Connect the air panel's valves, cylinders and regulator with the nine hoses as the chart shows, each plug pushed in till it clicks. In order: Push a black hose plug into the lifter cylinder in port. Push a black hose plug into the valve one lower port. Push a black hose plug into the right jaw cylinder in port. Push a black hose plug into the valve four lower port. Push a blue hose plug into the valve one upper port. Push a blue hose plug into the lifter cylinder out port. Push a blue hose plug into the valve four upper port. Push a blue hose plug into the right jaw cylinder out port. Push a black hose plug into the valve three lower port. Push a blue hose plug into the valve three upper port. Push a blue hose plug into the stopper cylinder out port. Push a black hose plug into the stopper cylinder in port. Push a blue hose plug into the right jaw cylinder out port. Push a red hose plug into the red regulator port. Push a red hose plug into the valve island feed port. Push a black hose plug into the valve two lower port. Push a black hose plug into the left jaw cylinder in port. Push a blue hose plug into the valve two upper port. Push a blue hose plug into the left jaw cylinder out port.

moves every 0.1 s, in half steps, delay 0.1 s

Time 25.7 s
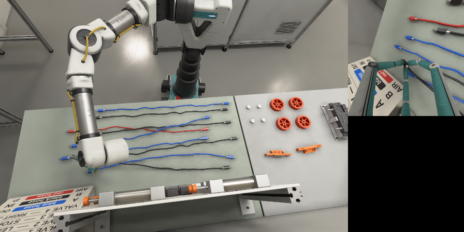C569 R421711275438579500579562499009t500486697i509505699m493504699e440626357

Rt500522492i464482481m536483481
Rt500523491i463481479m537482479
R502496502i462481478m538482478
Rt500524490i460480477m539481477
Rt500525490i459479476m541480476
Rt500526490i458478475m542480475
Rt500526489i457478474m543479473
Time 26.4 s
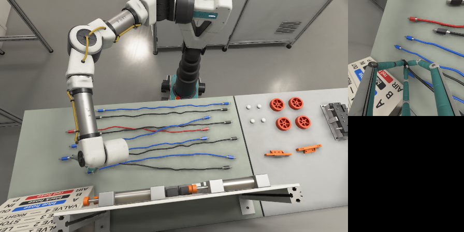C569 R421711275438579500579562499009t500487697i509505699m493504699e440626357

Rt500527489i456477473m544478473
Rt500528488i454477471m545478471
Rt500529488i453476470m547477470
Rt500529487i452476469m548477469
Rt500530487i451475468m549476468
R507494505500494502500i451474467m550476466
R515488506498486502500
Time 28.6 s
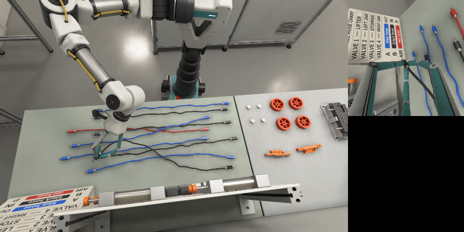C569 R443694280455566439541575551008t500488696i509506699m493505699e415618386

R536462519493450509500e450526576
R543450521491450507500t500528489i449475466m551476465e457524574
R552438520491450505500e461518575
R558428507490450502500
R558426490490450502500
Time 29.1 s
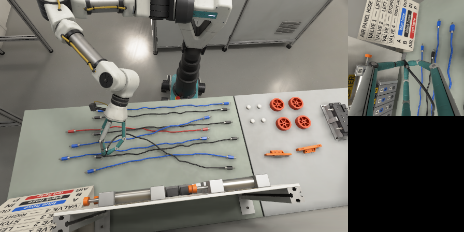C569 R452685282476560424518580557008t500488697i509506699m493505699e407621399

R555430470488450500500
R548434452486450500500
R543450430484454500500
R538466409484460500500t500527489i448475465m552477465e512494472
R532486408488472500500
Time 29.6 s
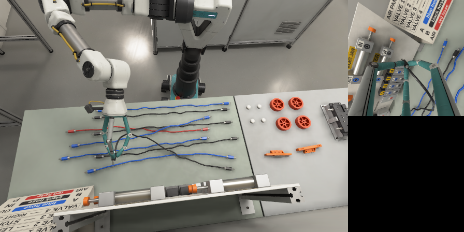C569 R464672273503554416499584554008t500488697i509506699m493505699e406623401

R524502421
R513508451496492499500i449476466
R507504477
hold
Rt500526490i448476465
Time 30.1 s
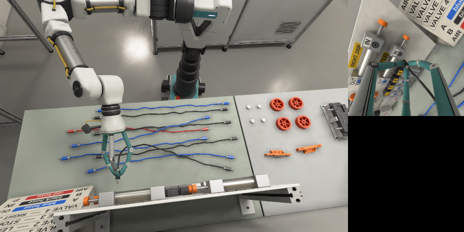C569 R467672260511550414494587550008t500488696i509506699m493505699e409621395

hold
hold
hold
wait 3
R500496500
R497496495502498502500
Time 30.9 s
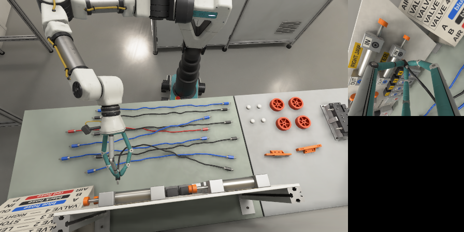C569 R467672260511550414494587549008t500488697i508506699m493505699e409621395

R493494493t500525490m552478464
R494494489
R496494489502498500500
R500496488
R502496486
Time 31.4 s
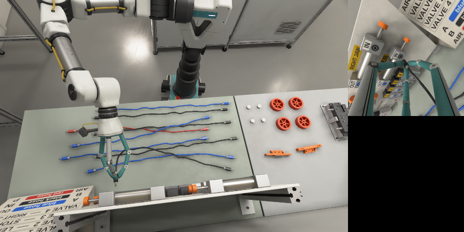C569 R466672258512551415493586551008t500488697i508506698m493505699e410621394

R504498486
R504498488t500524491
R504498488
R504498488
R506496487
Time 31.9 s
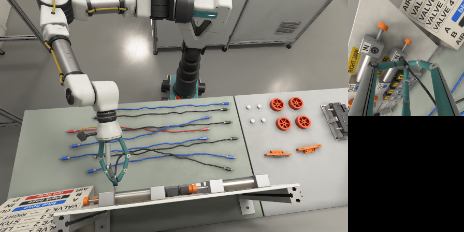C569 R466672255512551415493586551008t500488697i508506698m493505699e411620391

R506496487
R506494487
R504494486
R504494484e510494485
R505496482t500523492m552479465
